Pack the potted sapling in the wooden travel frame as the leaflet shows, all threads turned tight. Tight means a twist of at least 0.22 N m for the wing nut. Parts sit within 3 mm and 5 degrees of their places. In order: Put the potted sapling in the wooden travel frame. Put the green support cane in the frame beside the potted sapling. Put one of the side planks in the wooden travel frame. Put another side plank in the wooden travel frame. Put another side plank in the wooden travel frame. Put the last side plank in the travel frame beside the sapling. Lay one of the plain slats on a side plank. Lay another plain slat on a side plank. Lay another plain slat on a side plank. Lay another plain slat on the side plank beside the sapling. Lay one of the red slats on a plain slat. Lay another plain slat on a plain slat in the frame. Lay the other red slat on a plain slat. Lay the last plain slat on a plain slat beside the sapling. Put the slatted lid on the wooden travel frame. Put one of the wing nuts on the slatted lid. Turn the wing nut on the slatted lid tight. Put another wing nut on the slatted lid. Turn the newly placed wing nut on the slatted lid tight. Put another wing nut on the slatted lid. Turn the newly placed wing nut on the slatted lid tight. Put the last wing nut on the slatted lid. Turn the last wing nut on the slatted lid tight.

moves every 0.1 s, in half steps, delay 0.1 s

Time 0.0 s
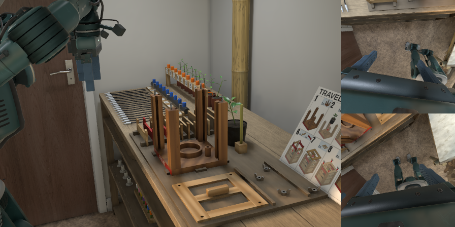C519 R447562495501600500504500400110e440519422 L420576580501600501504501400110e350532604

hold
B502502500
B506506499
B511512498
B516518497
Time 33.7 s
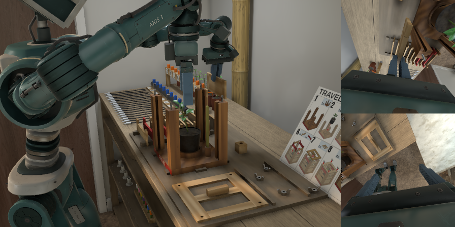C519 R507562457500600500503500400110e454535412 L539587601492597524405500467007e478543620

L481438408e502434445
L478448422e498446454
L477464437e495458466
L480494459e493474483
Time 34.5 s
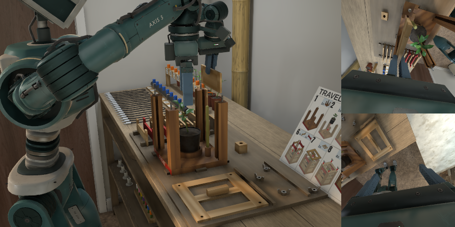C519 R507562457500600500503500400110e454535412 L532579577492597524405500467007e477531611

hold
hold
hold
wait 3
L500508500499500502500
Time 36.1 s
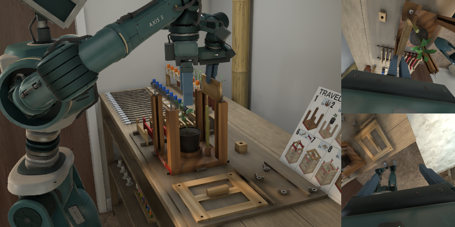C519 R507562457500600500503500400110e454535412 L532586577491597523405499467007e478534611

L499560502499500502500
L499568502497500505500
L498572499493500519500e518540487
L496572498488500532500
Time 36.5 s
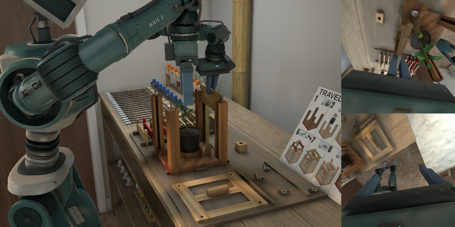C519 R507562457500600500503500400110e454535412 L532599577488597522406496468007e481541611

L496574498487500540508
L496576500487500540508
L496576498489500530508
L496576498492500521508
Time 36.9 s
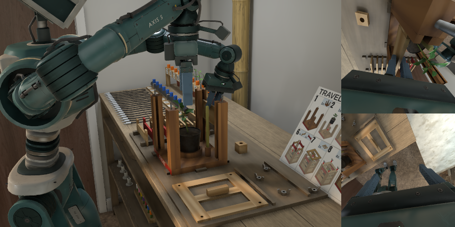C519 R507562457500600500503500400110e454535412 L532614577463592514410468469014e486556602

L498576499495500511508
L498574499
L496564498e504532484
L496550498
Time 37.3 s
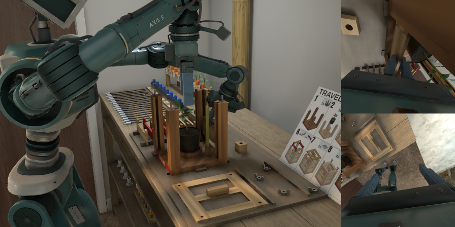C519 R507562457500600500503500400110e454535412 L532631577457590511413462470014e487566597

L498536499
L498528499500502500508
L498522499
L498516499501500503508
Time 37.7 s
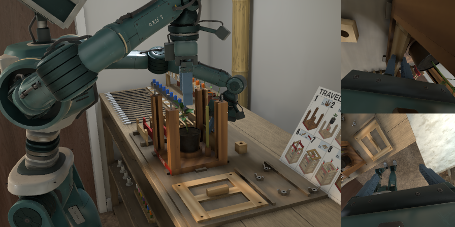C519 R506561457500600500503500400110e454535412 L532637577458590512412463470016e487568596

hold
L498512499
hold
hold
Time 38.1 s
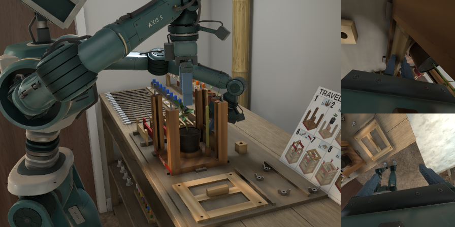C519 R506562457500600500503500400110e454535412 L531637577457590512413462470016e487569595

L500504500499500502510
L500502500
L500494500
L500492500
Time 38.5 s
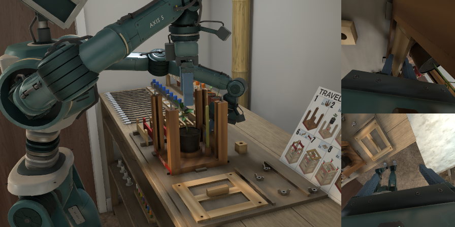C519 R507562457500600500503500400110e454535412 L531638577456589511413461470026e487569595

L504478502
L508460502
L510432503
L507412504500500500496
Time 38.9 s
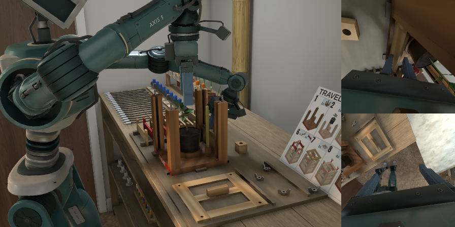C519 R507562457500600500503500400110e454535412 L533629577456589511413461470026e487565596

L505416503e497450505
L503434504
L508462511500500500500
L516486526
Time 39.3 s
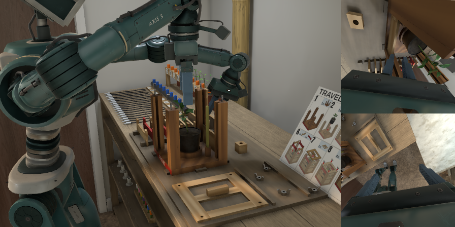C519 R507562457500600500503500400110e454534412 L534614579457589511413462470022e487557596

L526502546501500498500
L532510567502500496500
L528516574503500490500
L522520578504500487500
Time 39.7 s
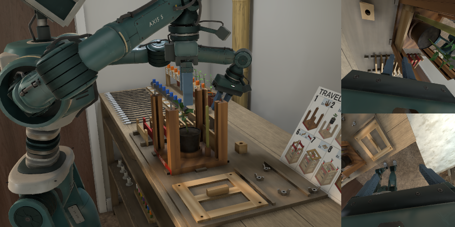C519 R507562457500600500503500400110e454534412 L540616591460591512411465470022e488561593

L515518583508500484500
L505520580508500484500
L497520579507500481500e472474598
L492520579505500480500e463470593
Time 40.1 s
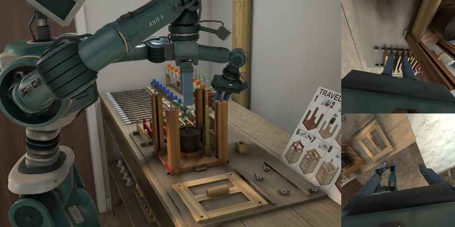C519 R507562457500600500502500400110e454535412 L542621609472594517408478468022e484558611

L485518580505500480500e460476590
L484518577507500481500
L482520576506500483500
L481520575505500485500
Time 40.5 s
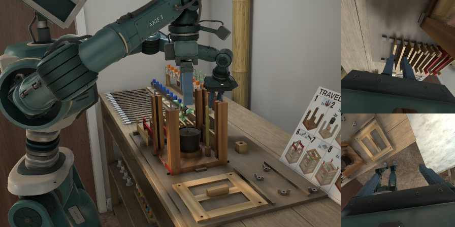C519 R507562457500600500503500400110e454535412 L539625626485597521406493467022e475554628

L480522573504500488500
L481526566502502492500
L486530551502502496500
L491528531
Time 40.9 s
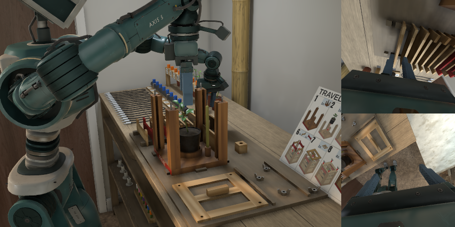C519 R507562457500600500503500400110e454535412 L535630640492597523405500468022e468556638

L496516513
hold
L500500500
hold
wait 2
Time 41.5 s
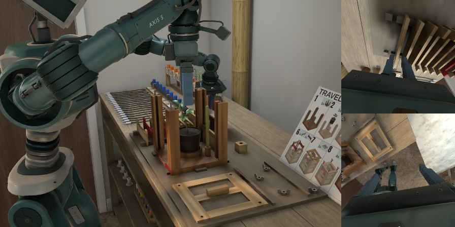C519 R507562457500600500503500400110e454535412 L534632642492597523405500468022e468557639

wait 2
L501510498e504500496
L501522498501498498500e504504496
L503530499e508510493
L500534500
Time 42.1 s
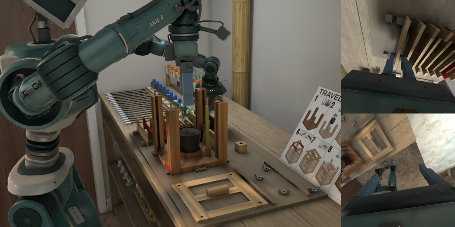C519 R507562457500600500503500400110e454535412 L535636641492597524406501467022e469558638

L500530500
L500526500
hold
L500504500
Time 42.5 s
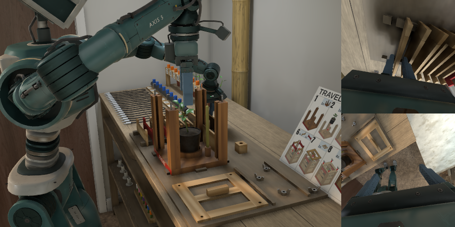C519 R507562457500600500503500400110e454535412 L535642642492597524406501467022e470561637

hold
L500500500500500500478
hold
hold
hold
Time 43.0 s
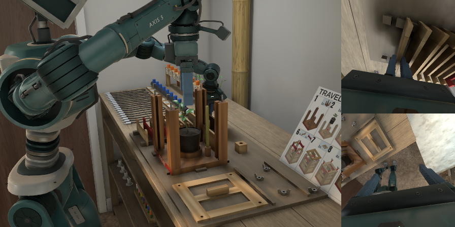C519 R507562457500600500503500400110e454535412 L535642642492597524406501467008e470561637

hold
hold
L500490500
L500472500
L501450498500498500500
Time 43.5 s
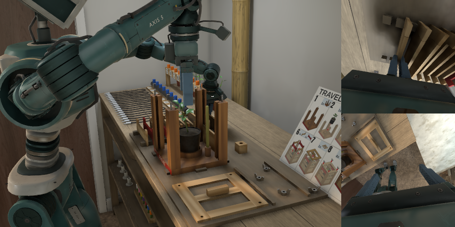C519 R507562457500600500503500400110e454535412 L535640642492597524406501467007e469560637

L502432492500494500500
L503422486499490502500
L505420480499486502500e505462489
L508422470500482500500
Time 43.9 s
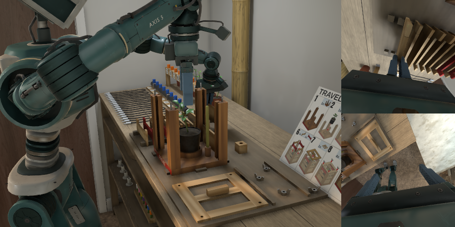C519 R507562457500600500503500400110e454535412 L535625639491597523408500462007e469553637

L509426464502478501500
L508428462500476500500
L507428459500474500500
L503432457500472500500
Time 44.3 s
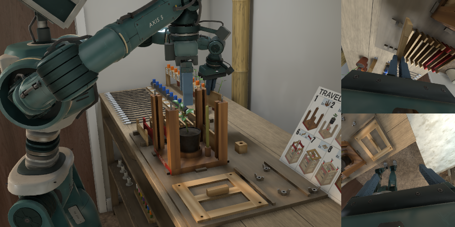C519 R507562457500600500503500400110e454535412 L537609632487597521415500447007e471546633

L503432454500472500500e512468470
L501434453500470500500e511466470
L494434453500468500500
L489434450499468502500
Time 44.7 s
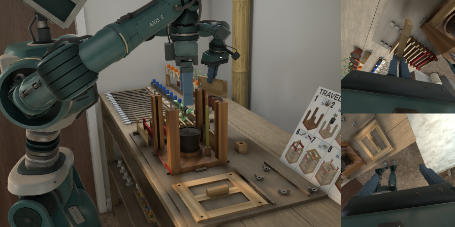C519 R507562457500600500503500400110e454535412 L537594622483597518429500430007e473540627

L486436448499468502500
L482442446500468500500
L477448442500468500500
L475454438500468500500e495472487
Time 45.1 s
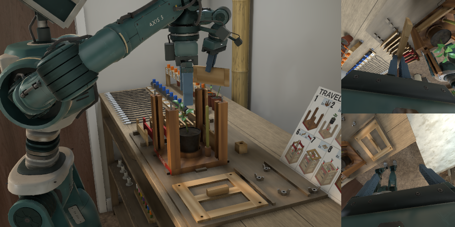C519 R507562457500600500503500400110e454535412 L533581610478597513448500415007e473534623

L475460434500466500500e495472484
L473468429499466502500e496478485
L475474425499466502500e499482484
L478478422500466500500
